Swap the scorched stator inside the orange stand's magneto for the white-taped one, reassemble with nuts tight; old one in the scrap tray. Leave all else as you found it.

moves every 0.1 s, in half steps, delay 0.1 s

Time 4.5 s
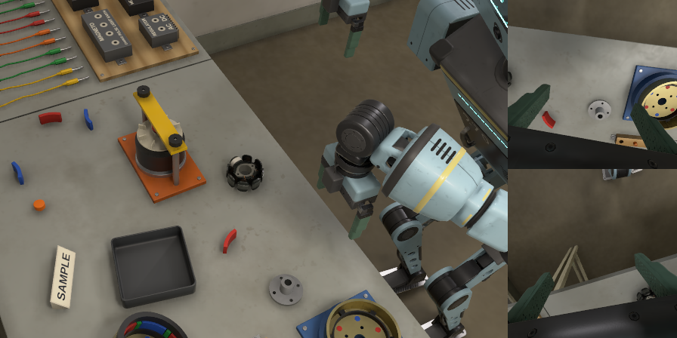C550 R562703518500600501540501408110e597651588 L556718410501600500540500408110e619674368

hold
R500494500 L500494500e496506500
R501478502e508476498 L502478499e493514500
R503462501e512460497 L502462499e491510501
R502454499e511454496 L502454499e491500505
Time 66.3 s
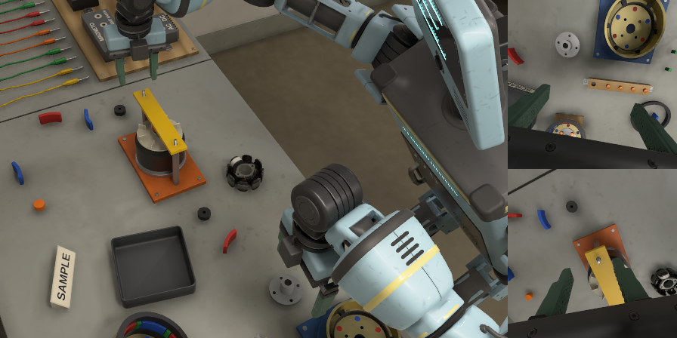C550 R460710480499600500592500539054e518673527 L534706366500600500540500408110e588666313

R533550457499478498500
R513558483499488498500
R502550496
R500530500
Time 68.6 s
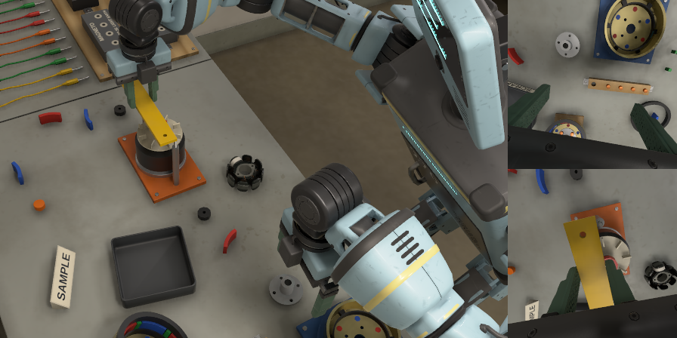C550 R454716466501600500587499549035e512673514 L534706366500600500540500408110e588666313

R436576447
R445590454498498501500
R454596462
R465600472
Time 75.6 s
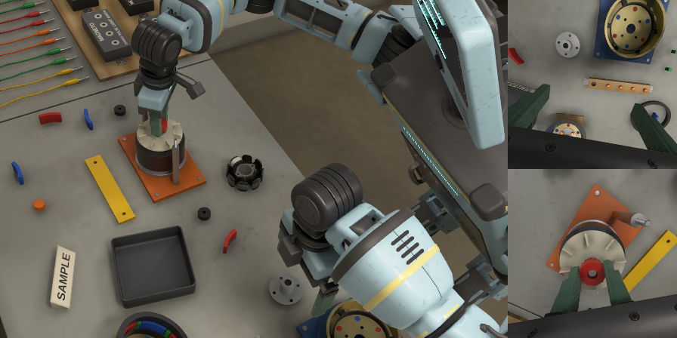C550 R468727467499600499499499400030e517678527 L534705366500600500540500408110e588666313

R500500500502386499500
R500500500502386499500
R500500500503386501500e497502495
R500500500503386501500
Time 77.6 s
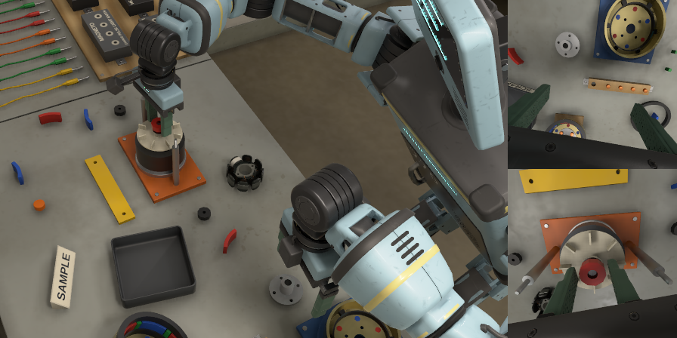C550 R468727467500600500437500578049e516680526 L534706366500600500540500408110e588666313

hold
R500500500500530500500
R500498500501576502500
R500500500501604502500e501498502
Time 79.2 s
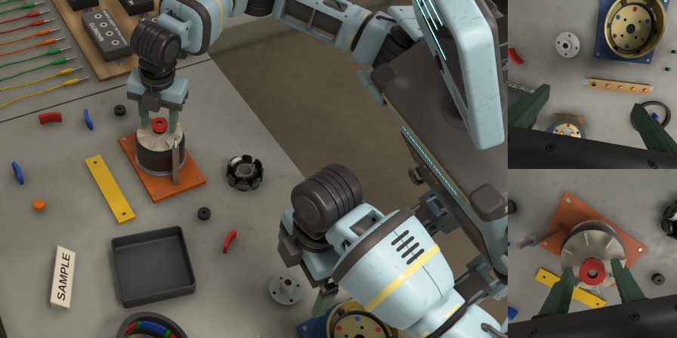C550 R468727467500600500584500446049e516678526 L534705366500600500540500408110e588665313

R500500500498612501500e501494502 Le500500500
R500502500500614500500
R500498500500614500500
R500498500500592500500e501494502 Le502500499
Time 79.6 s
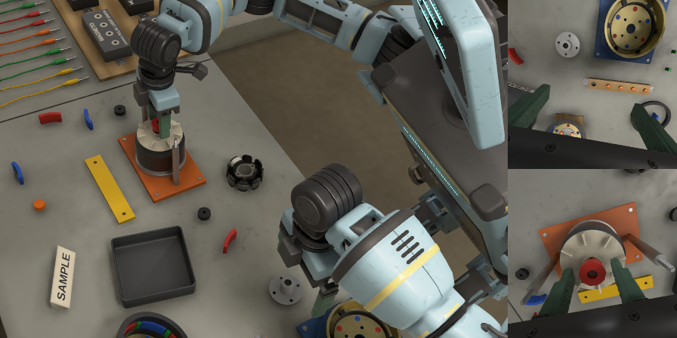C550 R468727467500600500524500403049e516678526 L534706366500600500540500408110e588665313

R500500500500558500460
R500500500500530500460
R500502500500512500460
R500500500498502501468
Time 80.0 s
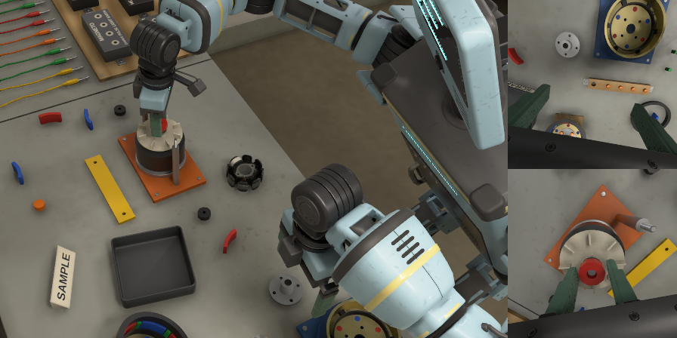C550 R468727467500600500485500401031e516677526 L534706366500600500540500408110e588665313

hold
R500500500500470500500
R500500500500424500500
R500500500500394500500e500500500
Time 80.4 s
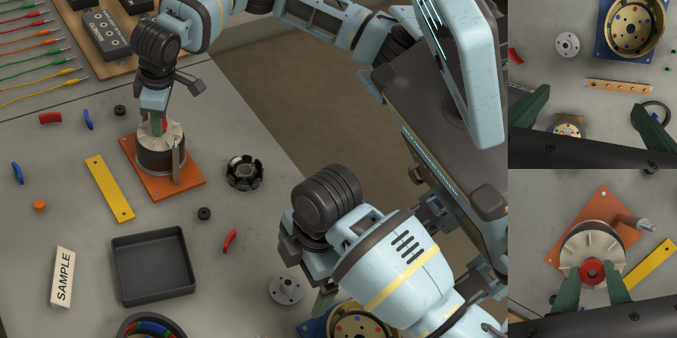C550 R468727467500600500502500400030e516678526 L534706366500600500540500408110e588665313

R500500500500386500500
R500500500502388499500
R500500500502388499500e498502497
R500500500502386499500
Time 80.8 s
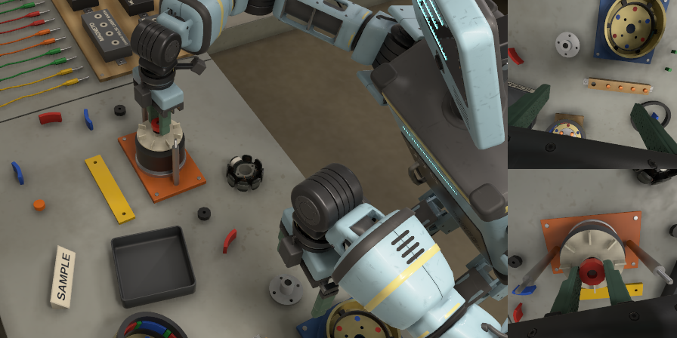C550 R468727467500600500576500435030e516678526 L534706366500600500540500408110e588665313

R500500500502384499500
R500500500502386499500e498502497
R500500500502386499500
R500500500502388499500e497500499
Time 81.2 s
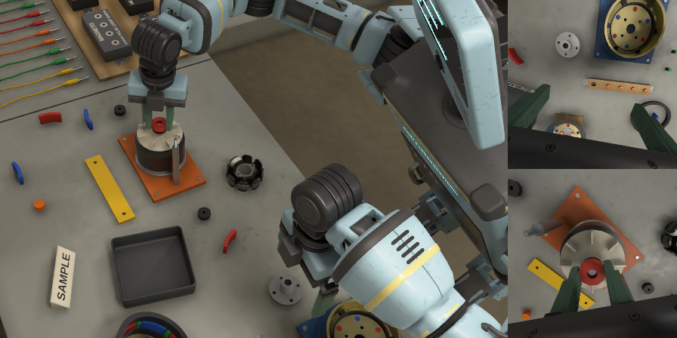C550 R468727467500600499599501515030e516679527 L534705366500600500540500408110e588665313

R500500500502388499500 Le497510499
R500500500502386499500e498500497
R498500501503386501500
R498500501503386501500
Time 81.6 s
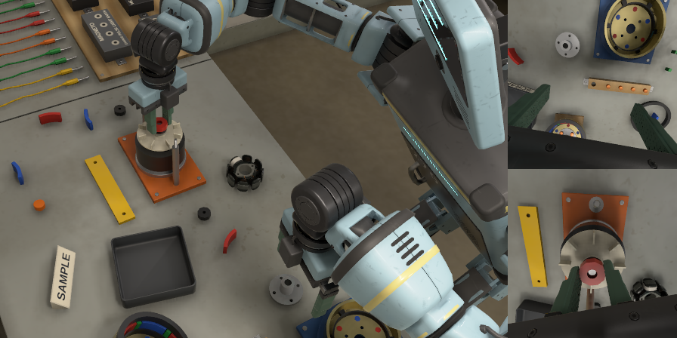C550 R468727467500600499545501590030e516680527 L534705366500600500540500408110e588666313

R498500501503386501500e498498497
R497500499503386501500
R499500498503386501500
R499500498503408501500
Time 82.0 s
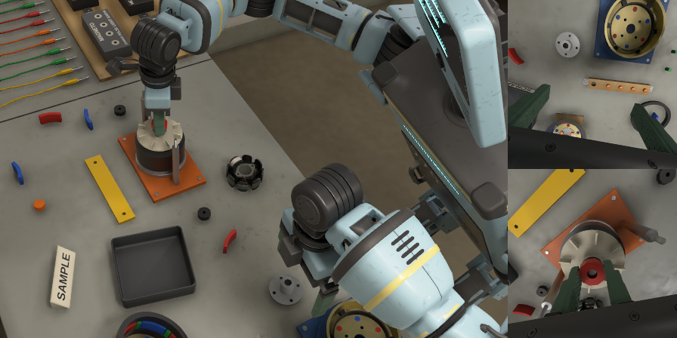C550 R468727467501600499472501596030e516680526 L534705366500600500540500408110e588666313

R499500498503440501518e499496498
R499500498503468501500
hold
hold
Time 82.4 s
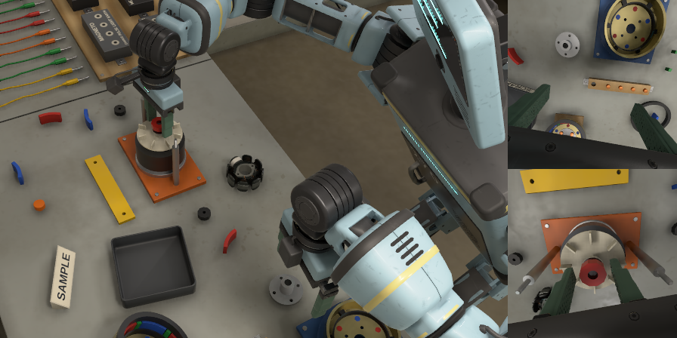C550 R468727467501600500437500577048e516680526 L534706366500600500540500408110e588666313

hold
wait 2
R501502502
R499502503498508501500
R499500503499548503500
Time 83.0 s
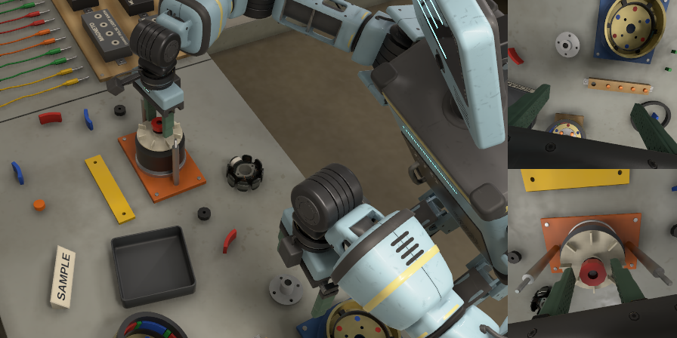C550 R468727467500600500439500579048e516680526 L534706366500600500540500408110e588666313

R500498500501590502500
R500500500500608500500e500496500
R500500500498612501500
R500500500498614501500e500494500 Le502500499
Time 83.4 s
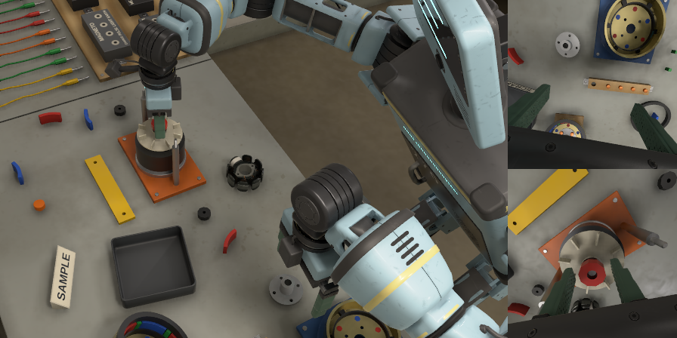C550 R468727467499600500509500600048e516680526 L534705366500600500540500408110e588666313

R500500500500614500500
R500498500500614500500
R500500500500614500500e500494500 Le500500500
R500502500500614500500
